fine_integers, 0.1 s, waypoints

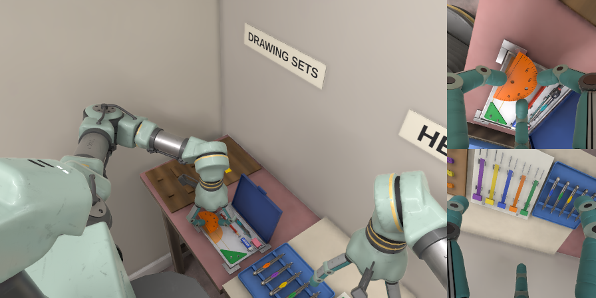R 483 8 895, 0 0 -100, 0 100 0, 142, tips 0 -82 147, 71 41 147, -71 41 147. L 337 388 706, -4 0 -100, 40 92 -1, 43, tips 0 30 133, 25 -15 134, -26 -14 133. Base. Camera 139 -168 1505, 29 68 -67, 91 -41 -2
48251,844,89473,-8,-31398,30,14210,0,-8181,14668,7068,4080,14675,-7069,4079,14675,33689,38774,70627,-6275,-30424,110,4307,0,3005,13339,2548,-1466,13364,-2557,-1404,13334,0,0,0

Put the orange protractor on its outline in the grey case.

48238,870,89477,-4,-31398,32,14210,0,-8180,14669,7068,4080,14675,-7068,4079,14675,33863,37033,69419,-5327,-30592,96,4001,0,2967,13295,2371,-1328,13256,-2392,-1374,13263,13,57,-3
